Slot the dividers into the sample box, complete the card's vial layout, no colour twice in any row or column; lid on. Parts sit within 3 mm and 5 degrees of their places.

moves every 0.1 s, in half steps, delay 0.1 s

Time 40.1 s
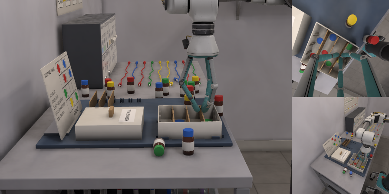C515 R532584543499600498600501497011t500488700i509507699m490506699e527509633

R402482588i502501500m498501500
R392490596m501500500
R389496600502500498500
R387498601
R387498601
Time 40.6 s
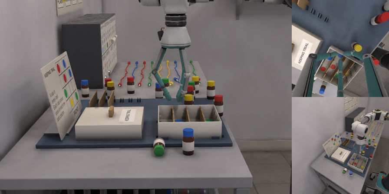C515 R514580560499600499600501497023t500482700i516509699m484509699e530507648

R386498603
R388498604
R388498602
R388498602502500500500
R392498596
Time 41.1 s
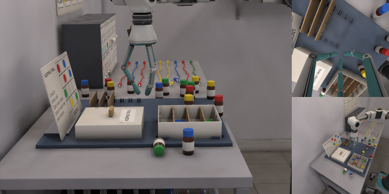C515 R491580580500600499600500497023t500482700i516509699m484509699e533507659

R399498592
R412498578
R428498565
R448500548
R464504531
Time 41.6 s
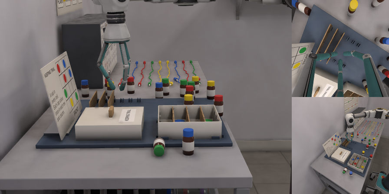C515 R471580598501600499600499497023t500482700i516509699m484509699e534507662

R482504516
R492502506
hold
hold
hold
R502506498t500502499i499500500
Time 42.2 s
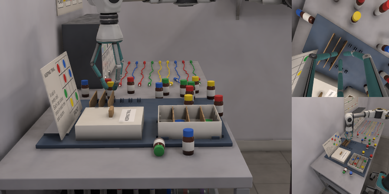C515 R466581602500600500600500497023t500482700i516509699m484509699e534507661

R502516498502502500500t500507498i493496498m507496498
R502526498t500502500i499499500m501499500
R500532498t500503499i496497499m504497499
R500530498500500500500t500497501i502501501m498501501
R500526498i501501501m499501501
